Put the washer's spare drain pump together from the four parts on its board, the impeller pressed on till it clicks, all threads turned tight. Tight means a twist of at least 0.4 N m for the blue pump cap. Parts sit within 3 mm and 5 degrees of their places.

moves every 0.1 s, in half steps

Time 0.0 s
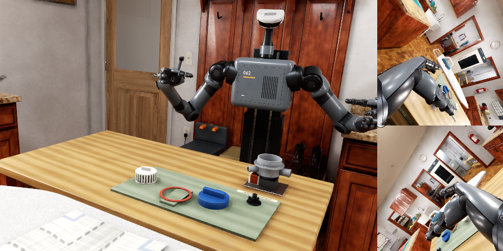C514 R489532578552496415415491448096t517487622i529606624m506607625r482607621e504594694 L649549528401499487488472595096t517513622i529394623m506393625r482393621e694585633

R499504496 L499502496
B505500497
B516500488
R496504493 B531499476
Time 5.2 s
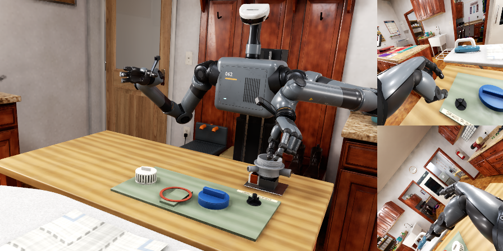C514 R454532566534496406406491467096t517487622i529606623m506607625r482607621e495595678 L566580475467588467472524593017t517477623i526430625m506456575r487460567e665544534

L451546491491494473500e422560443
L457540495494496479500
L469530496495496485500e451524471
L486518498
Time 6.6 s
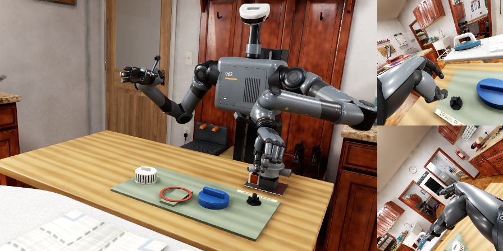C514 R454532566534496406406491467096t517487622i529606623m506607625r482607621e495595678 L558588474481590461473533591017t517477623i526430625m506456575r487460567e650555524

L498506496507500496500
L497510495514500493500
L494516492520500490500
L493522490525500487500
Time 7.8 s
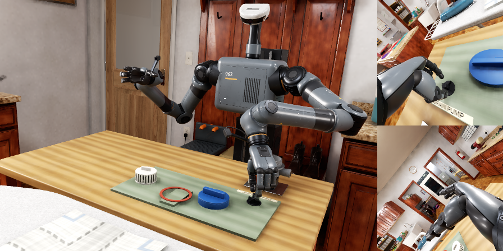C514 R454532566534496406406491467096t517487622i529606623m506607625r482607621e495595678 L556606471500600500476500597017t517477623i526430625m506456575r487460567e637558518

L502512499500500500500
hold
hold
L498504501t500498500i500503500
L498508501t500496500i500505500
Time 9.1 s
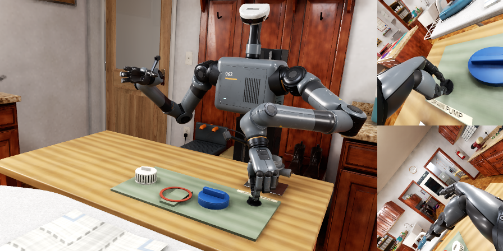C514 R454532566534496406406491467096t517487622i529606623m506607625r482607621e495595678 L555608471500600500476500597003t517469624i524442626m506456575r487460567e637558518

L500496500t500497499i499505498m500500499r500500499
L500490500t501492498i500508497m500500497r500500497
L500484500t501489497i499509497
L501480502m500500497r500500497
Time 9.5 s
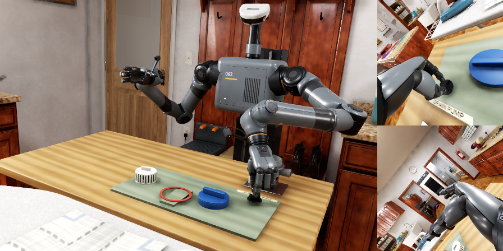C514 R454532566534496406406491467096t517487622i529606623m506607625r482607621e495595678 L555605471500600500477500597001t516468623i524444625m506456572r487460564e637558518

L501470502t502490497i499510496m500500497r500500497
L502462499m500500497r500500497
L500458500m500500497r500500497
L500460500m500500497r500500497
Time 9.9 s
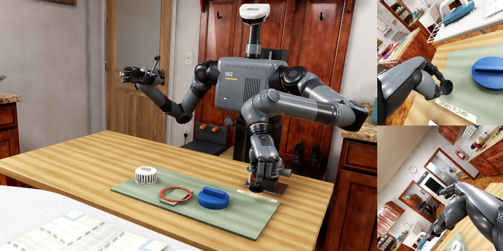C514 R454532566534496406406491467096t517487622i529606623m506607625r482607621e495595678 L556596471500600500476500597001t516467623i524444625m506456568r487460560e637554517

L500476500
Lt503490498m500500497r500499498
L500502500
hold
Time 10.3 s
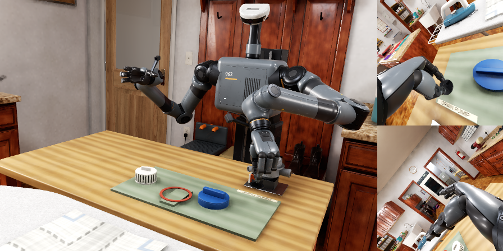C514 R454532566534496406406491467096t517487622i529606623m506607625r482607621e495595678 L556594471500600500476500597001t516467623i524444625m506456565r487459558e637553516

L501500502m500499498r500499499
L505486511500498500500
L512472523500494500500e512470496
L518456536500490500500e512448494
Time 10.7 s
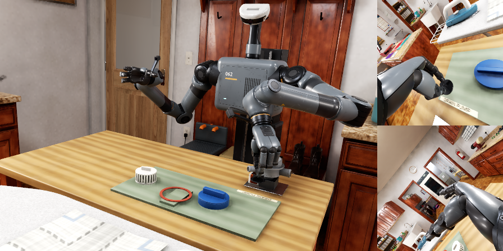C514 R454532566534496406406491467096t517487622i529606623m506607625r482607621e495595678 L557590475500600500474500596002t516467623i524444625m506455564r487458557e638550516

L525444548500486500500e518438495
L531438561500482500500e520434499
L535440569502480499500e519422502
Re494502496 L538454575502478499500e520422508
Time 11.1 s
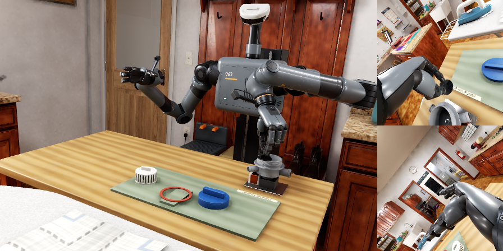C514 R454532566534496406406491467096t517487622i529606623m506607625r482607621e495595678 L564576488500600499461501592002t516467623i524444625m506455563r487458557e643536516

L540468578502476499500e519432511
L538488575502476499500t504490497r500499499e514446511
L535506565502480499500e510458511
L525520544502486499500e508474507
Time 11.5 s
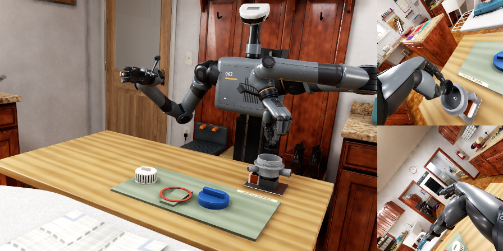C514 R454532566534496406406491467096t517487622i529606623m506607625r482607621e495595678 L572574503500600498447501585002t516467623i524444625m506455563r486457556e647524518

L512528523502492499500e501488502
L505522509
hold
L501502502
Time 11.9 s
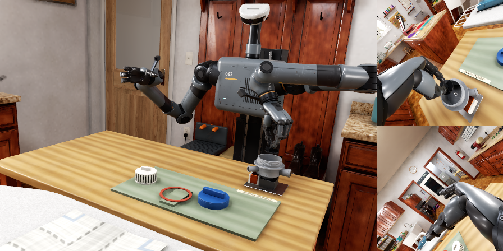C514 R454532566534496406406491467096t517487622i529606623m506607625r482607621e495595678 L573577505500600499445501584002t516467623i524444625m506455563r486457556e647523519

hold
hold
hold
L497518504
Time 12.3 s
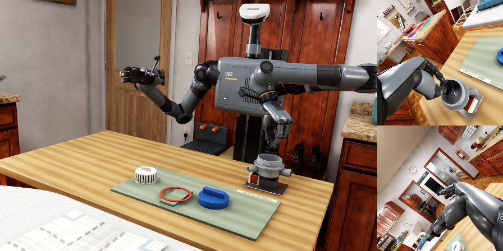C514 R454532566534496406406491467096t517487622i529606623m506607625r482607621e495595678 L573578505500600499445501584002t516467623i524444625m506455563r486457556e647523518

L496532509
L497540508
L499542503
L499542503
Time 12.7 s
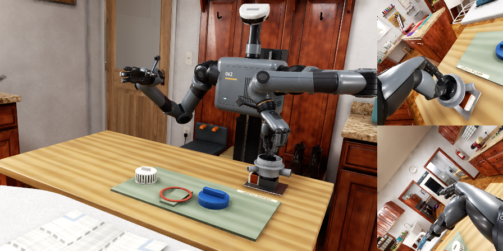C514 R454532566534496406406491467096t517487622i529606623m506607625r482607621e495595678 L573586506500600499445501584002t517467623i524444625m506455563r486457556e646526517

L498536501
L500522500
hold
L500502500
hold
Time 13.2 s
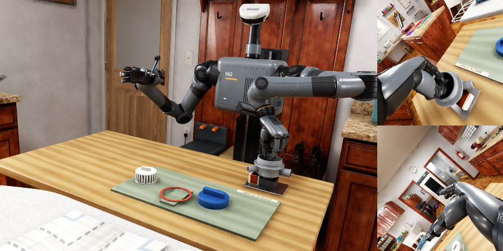C514 R454532566534496406406491467096t517487622i529606623m506607625r482607621e495595678 L572590506500600499445501584002t517467623i524444625m506455563r486457556e645528517

L500504500
L500508500
L500514500
L500514500
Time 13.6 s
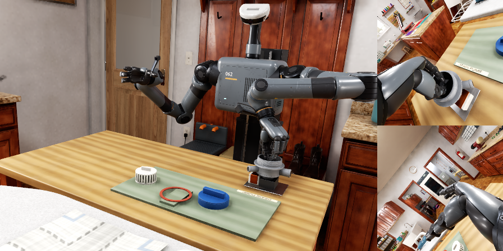C514 R454532566534496406406491467096t517487622i529606623m506607625r482607621e495595678 L572592506500600499445501584002t517467623i524444625m506455563r486457556e645529517

L500512500
L500512500
L500512500
hold
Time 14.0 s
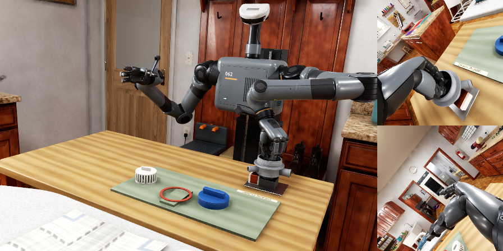C514 R454532567534496406406491467096t517487622i529606623m506607625r482607621e495595678 L572592506500600499445501584002t517467623i524444624m506455563r486457556e644530516

hold
L504504500
L504498500
L503492501
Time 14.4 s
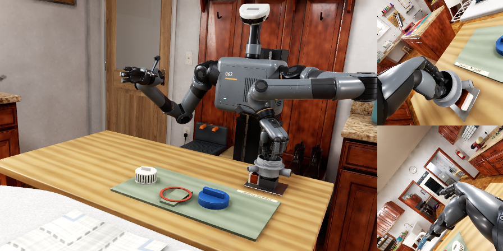C514 R454532566534496406406491467096t517487622i529606623m506607625r482607621e495595678 L573592506500600499445501584002t517468623i524444624m506455563r486457556e645529517

L500490500
L498492501
hold
L500502500
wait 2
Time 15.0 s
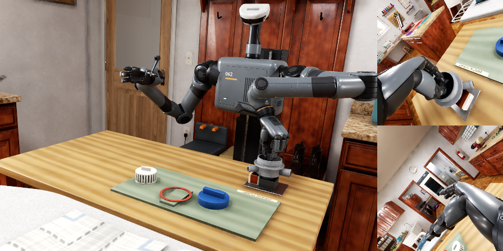C514 R454532566534496406406491467096t517487622i529606623m506607625r482607621e495595678 L572590506500600499445501584002t517468623i524444624m506455563r486457556e645529517

hold
L500508500
L502514499t504489497i499509497
L502514499
L500512500
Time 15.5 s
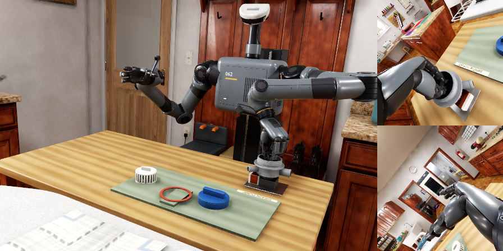C514 R454532566534496406406491467096t517487622i529606623m506607625r482607621e495595678 L573592506500600499445501584002t517467623i524443625m506455563r486457556e645529517

L498512501
L500510500
hold
L500504500
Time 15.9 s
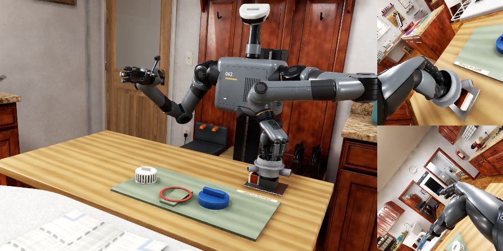C514 R454532566534496406406491467096t517487622i529606623m506607625r482607621e495595678 L573594506500600499445501584002t518467623i524443625m506455563r486457556e645530517

hold
hold
L500506500t503488496i499513495r500500501
L500510500t504480493i498521491m500500501
L500514500t504476491i498525488
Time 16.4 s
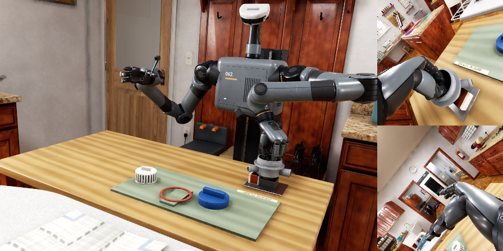C514 R454532566534496406406491467096t517487622i529606623m506607625r482607621e495595678 L573594506500600499445501584001t517467623i524443625m506455564r486457557e645530516

L500514500t505475490
L500514500i498524488m500500499
L500516500r500500499
L500520500
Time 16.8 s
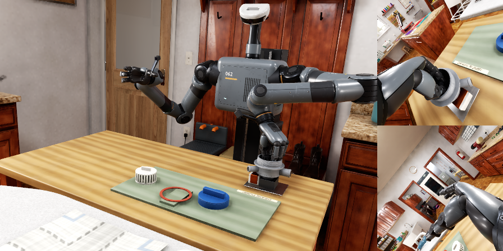C514 R454532567534496406406491467096t517487622i529606623m506607625r482607621e495595678 L573596506500600499445501583000t516466623i524444625m506455564r486457557e644531516

L499524498
Lt504476491i498525487
hold
L502522499
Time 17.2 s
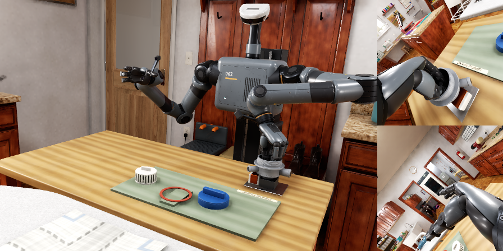C514 R454532567534495406406491467096t517487622i529606623m506607625r482607621e495595678 L572596506499600498445501583000t514466622i524445624m506455563r486457556e644531516

hold
hold
L504522500
L504524500
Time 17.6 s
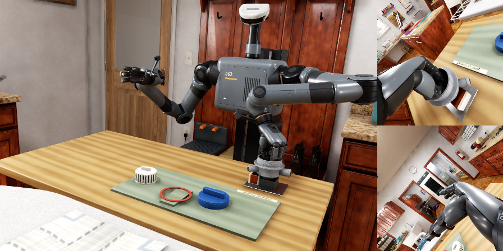C514 R454532567534495406406491467096t517487622i529606623m506607625r482607621e495595678 L572597506499600498445501584000t513465622i524446624m506455563r486457556e644532516

hold
hold
L506518499
R502502495 L506512499
L504508500
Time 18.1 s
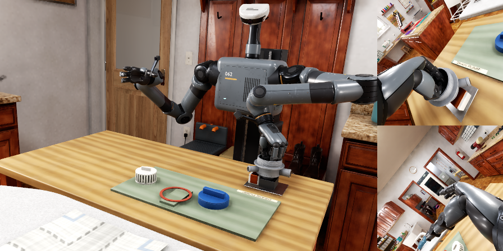C514 R454532567534496406406491467096t517487622i529606623m506607625r482607621e495595678 L572596506500600499445501584000t513466622i524446624m506455563r486457556e644532516

L504502500502498499500
L505498502
L505496502
L505496502
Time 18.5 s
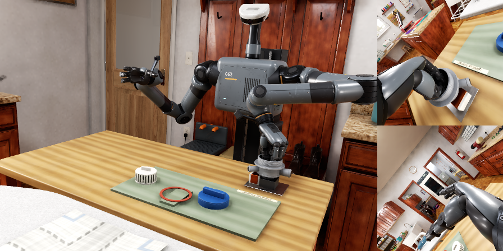C514 R454532566534496406406491467096t517487622i529606623m506607625r482607621e495595678 L572596506500600499444500583000t513466623i524446624m506455563r486457556e644531516

R502502504 L503496501
L500496500
hold
Lt505482494i498517492
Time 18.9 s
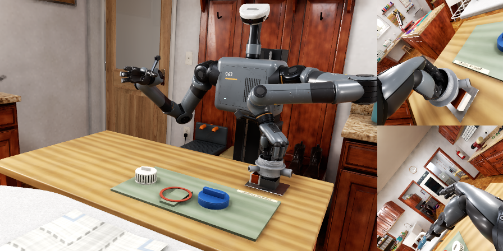C514 R454532566534496406406491467096t517487622i529606623m506607625r482607621e495595678 L573596506500600499444500583000t512466623i524446624m506455563r486457556e644531516

L500496500500502500500t502494499i500506498
Lt500501500i500499500
Lt500501500i500499500
Lt500501500i500498500
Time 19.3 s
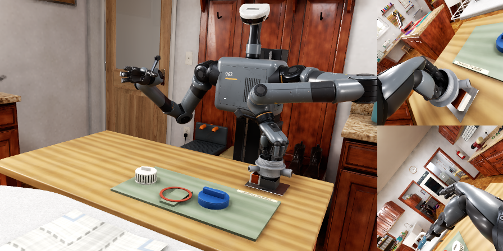C514 R454532566534496406406491467096t517487622i529606623m506607625r482607621e495595678 L573595506500600499445501583002t512468623i524444625m506455563r486457556e645531516

Lt501502500i500498500
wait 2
Lt500500499
L498496501
L498488501
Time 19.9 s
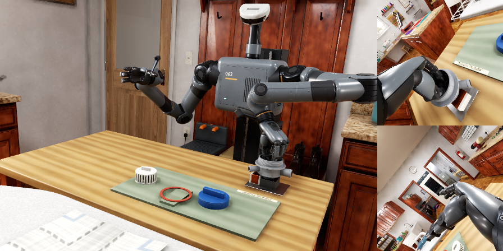C514 R454532566534496406406491467096t517487622i529606623m506607625r482607621e495595678 L572594506500600500445500583004t513469622i524442625m506455563r486457556e645531516

L501484502
L501480502t501500501i500498500m500501504r500501503
L500472500t503500501i500497500m500500506r500501505
L500464500m500500506r500501505
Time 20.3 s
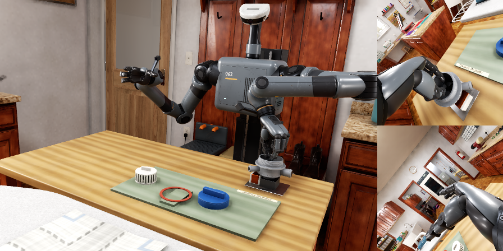C514 R454532566534496406406491467096t517487622i529606623m506607625r482607621e495595678 L572588506500600499445500583005t514469623i525440625m506456568r487458560e645528517

L500462500t503500501m500500506r500501505
L500466500i500499500m500501505r500501505
L500482500m500501504r500501504
Lr500501503
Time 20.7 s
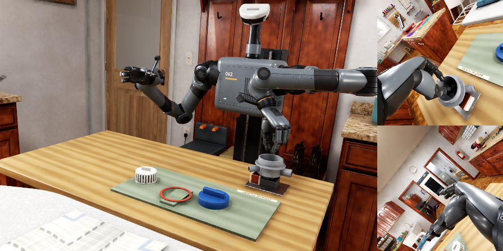C514 R454532566534496406406491467096t517487622i529606623m506607625r482607621e495595678 L573582506500600499445500583005t517469624i525439625m506457574r487460566e646525518

Lm500500501
L500502500
hold
Lt500504501i501493502m500500505
Lt500517502i502479503m500497521
Lt500532501i503467501m500477541
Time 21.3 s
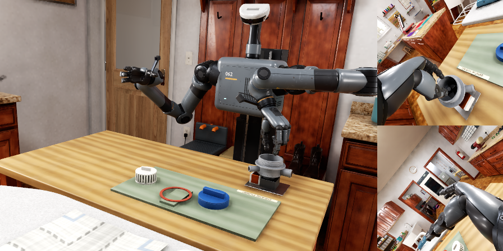C514 R454532566534496406406491467096t517487622i529606623m506607625r482607621e495595678 L573582506500600500445500583023t516480626i526424627m506456590r487460567e646525518

Lt501535498i503468498m500445542
Lt501527496i502478497m500447526
Lt500514496i501488497m500464507
Lm500483499
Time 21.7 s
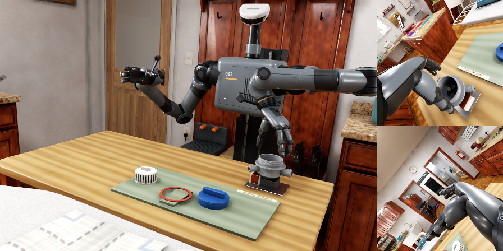C514 R454532566534496406406491467096t517487622i529606623m506607625r482607621e495595678 L573582506500600500445500583096t517511622i529395624m506399625r487460567e646525518

Lm500492499
Lt500501500
hold
L495500498498502501500t500488502i499508501m500505500
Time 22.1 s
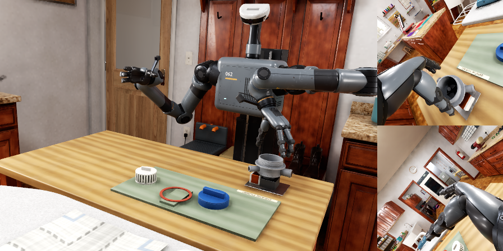C514 R454532566534496406406491467096t517487622i529606623m506607625r482607621e495595678 L572582506500600499445500584096t517513622i529394624m506393625r487460567e646525518

L479498499497506504500t500488502i499514501m500511500
L462494499495512507500t500490501i499514501m500512500
L443488498492518511500t500491500i499512500m500512500
L428486499491524513500t500489500i499512500m500512500
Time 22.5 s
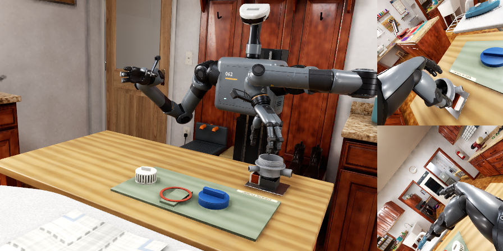C514 R454532566534496406406491467096t517487622i529606623m506607625r482607621e495595678 L562580506493600495454501589070t517497624i527413625m506409625r487460567e642527515

L416488498489526514500t500488500i499511500m500512500
L411488498488528513500t500488500i499512500m500512500
L407490498487530514500t500489500i499512500m500512500
L406494496487530514500t500491500i499505500m500512500
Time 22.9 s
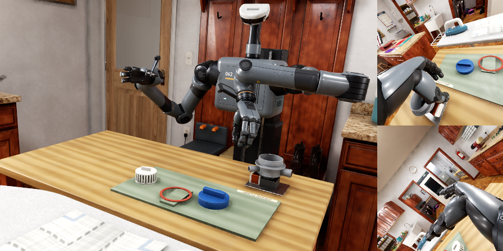C514 R454532566534496406406491467096t517487622i529606623m506607625r482607621e495595678 L542577505482598490474506597040t517483624i526428625m506424625r487460567e631530511

L404498497486530512500t500492500i500504500m500505500
L404500497485532510500t500497500m500504500
L404504497485530510500t500497500
L402506498485530510500t500497499i500503499m500504499r500500499
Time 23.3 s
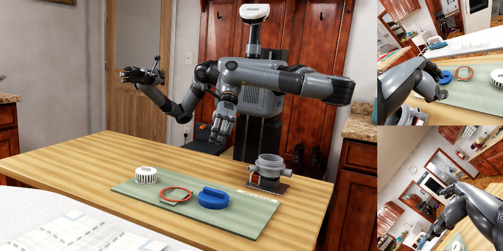C514 R454532566534496406406491467096t517487622i529606623m506607625r482607621e495595678 L521577504473595484496515599031t517477624i526430625m506430625r487460567e619533508

L402508498484530508500t500499500i500501500m500501500r500499500
L403510495483530506500t500499500
L403512495483530506500i500499500r500500501
L403516495483528506500
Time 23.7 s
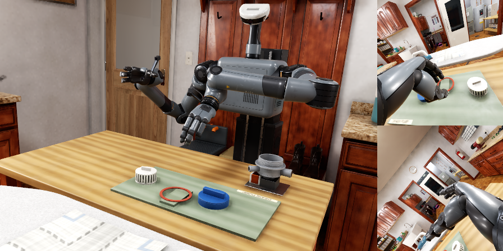C514 R454532566534496406406491467096t517487622i529606623m506607625r482607621e495595678 L499579504465592480517527595029t517476624i526431625m506431625r487460567e606536508

L403518495482528505500
L407520498484528504500
L418520497486524503500
L433518496487520502500
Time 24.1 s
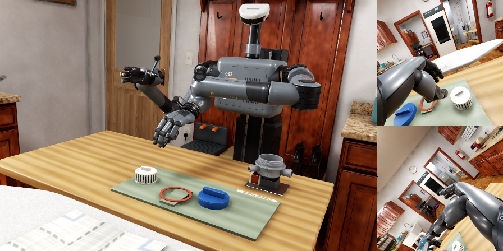C514 R454532566534496406406491467096t517487622i529606623m506607625r482607621e495595678 L479582503460589477534538586029t517476624i526431624m506431625r487460567e594538509

L452512498492514502500
L472510498495508503500
L488506499496504502500
hold
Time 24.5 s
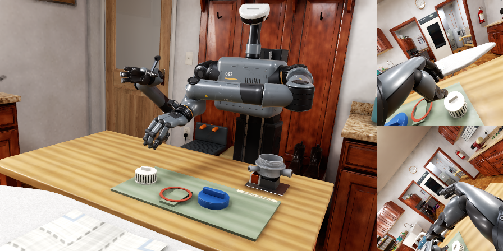C514 R454532566534496406406491467096t517487622i529606623m506607625r482607621e495595678 L474584503458587476539541583029t517476624i526431624m506431625r487460567e589539511

hold
hold
hold
L498506496504500494500
L495508496507500487500
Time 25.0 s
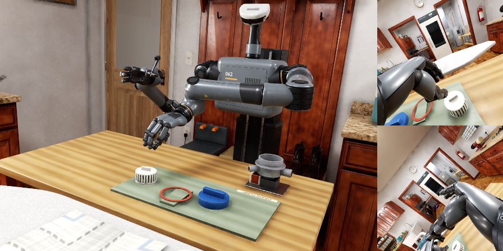C514 R454532566534496406406491467096t517487622i529606623m506607625r482607621e495595678 L474584502460589478540539583029t517476624i526431624m506431625r487460567e589539511

L492510497510500484500
L489516497513500478500
L488520495516500474500
L488524495515500472500
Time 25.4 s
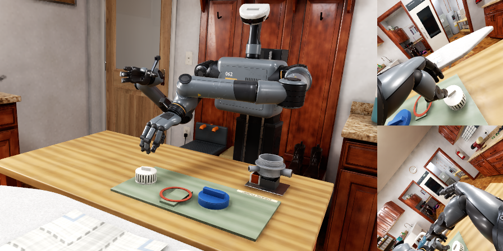C514 R454532566534496406406491467096t517487622i529606623m506607625r482607621e495595678 L472588502477596487545522586029t517476624i526431624m506431625r487460567e583537512

L487530496515500472500
L487536496516500474500
L490544494515500477500
L493546495511500481500
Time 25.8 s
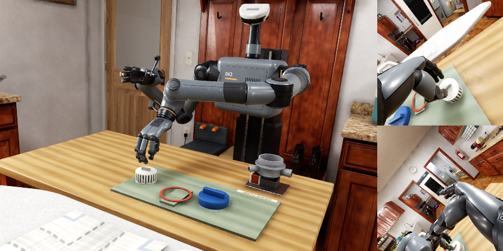C514 R454532566534496406406491467096t517487622i529606623m506607625r482607621e495595678 L470596501496600498548504588029t517476624i526431624m506431625r487460567e574539517

L495538498505500488500
L497528499502500495500
L500522500
L500520500
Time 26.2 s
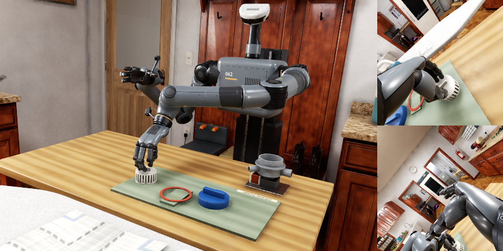C514 R454532566534496406406491467096t517487622i529606623m506607625r482607621e495595678 L470602501500600500548500588029t517476624i526431624m506431625r487460567e571541519

Le503510501
hold
hold
L502506499500500500500
Lt500497500i500502500m500503500
